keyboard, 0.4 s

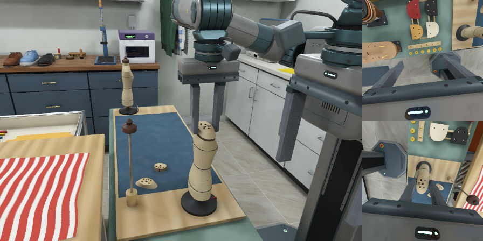R 67 255 550, 2 100 3, -97 3 -24, 41. L 198 212 289, 0 100 0, -27 0 96, 128. Base. Camera 509, 1 40 92, 100 -3 0

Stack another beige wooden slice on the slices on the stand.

R> f4 s1 q1 l1 x5
